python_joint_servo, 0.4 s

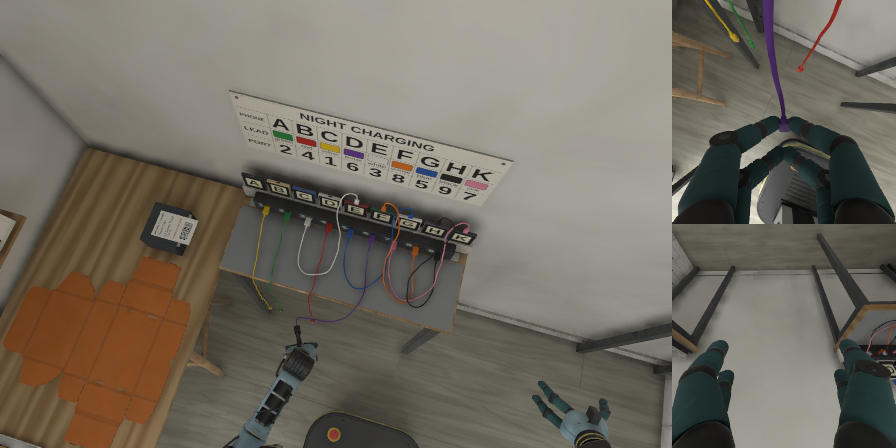R joints 27 76 21 132 -92 109 128, 391 -350 1056, 57 0 -82, 0 100 0, 112, tips 19 -66 131, 19 66 131, -19 66 131, -19 -66 131. L joints -18 24 -4 126 13 -92 130, 359 283 637, 22 8 -97, 39 -92 1, 5, tips 19 11 129, 19 -11 130, -19 -5 130, -19 5 130. Torso joints 568. Base. Camera 249 139 2227, 32 10 -94, 28 -96 0
right.servo_j([0.472, 1.323, 0.371, 2.304, -1.604, 1.904, 2.237])
right.gripper.move(0.112)
right.move_thumb(0.019, -0.066, 0.131)
right.move_index(0.019, 0.066, 0.131)
right.move_middle(-0.019, 0.066, 0.131)
right.move_ring(-0.019, -0.066, 0.131)
left.servo_j([-0.323, 0.423, -0.076, 2.193, 0.235, -1.604, 2.263])
left.gripper.move(0.005)
left.move_thumb(0.019, 0.011, 0.129)
left.move_index(0.019, -0.011, 0.130)
left.move_middle(-0.019, -0.005, 0.130)
left.move_ring(-0.019, 0.005, 0.130)
torso.move(0.568)
base.move(0.000, 0.000, 0.000)

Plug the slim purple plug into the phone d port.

right.servo_j([0.470, 1.321, 0.373, 2.306, -1.606, 1.905, 2.237])
left.servo_j([-0.108, 0.506, 0.021, 2.389, 0.460, -2.042, 2.352])
left.gripper.move(0.000)
left.move_thumb(0.019, -0.010, 0.118)
left.move_index(0.019, 0.022, 0.108)
left.move_middle(-0.019, 0.026, 0.107)
left.move_ring(-0.019, -0.026, 0.107)
